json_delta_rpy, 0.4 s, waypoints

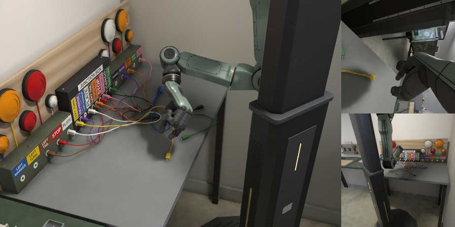R 143 285 116, -13 67 -73, -96 -26 -7, 10, tips 20 35 149, 21 77 151, 8 52 89, -13 48 80. Base. Camera -772 875 880, 70 -46 -54, -56 -83 -1

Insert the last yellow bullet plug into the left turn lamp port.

{"arm": {"position": {"x": -0.5, "y": 0.3, "z": -0.5}, "rotation": {"roll": 0.0, "pitch": -0.1, "yaw": 0.0}, "thumb": {"thumb_x": 0.3, "thumb_y": 0.1, "thumb_z": 0.0}, "index": {"index_x": -0.1, "index_y": -0.2, "index_z": 0.0}, "middle": {"middle_x": 0.2, "middle_y": 0.1, "middle_z": 0.2}, "ring": {"ring_x": 0.0, "ring_y": 0.0, "ring_z": 0.1}}, "base": {"forward": 3.8, "left": 0.0, "turn_left": -0.8}}
